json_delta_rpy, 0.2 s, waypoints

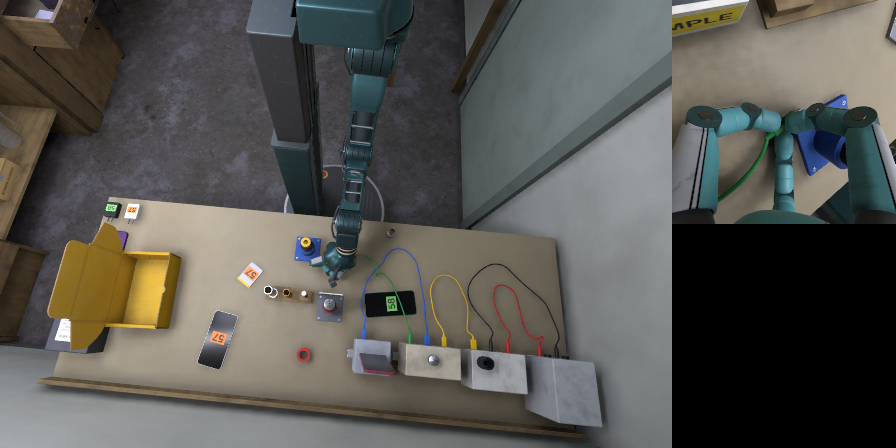R -2 -402 5, -51 -14 -85, -64 72 27, 9, tips 0 -13 136, 9 5 135, -13 7 136. Base. Camera 55 -591 1072, -2 30 -95, 99 11 1

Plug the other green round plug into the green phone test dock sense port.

{"arm": {"position": {"x": 0.0, "y": -0.1, "z": -2.1}, "rotation": {"roll": -0.2, "pitch": 0.1, "yaw": 0.0}, "grip": 0.00, "thumb": {"thumb_x": 0.0, "thumb_y": 3.3, "thumb_z": -3.1}, "index": {"index_x": -1.9, "index_y": -1.4, "index_z": -1.4}, "middle": {"middle_x": 5.0, "middle_y": -3.0, "middle_z": -3.9}}, "base": {"forward": -0.1, "left": 0.0, "turn_left": 0.0}}
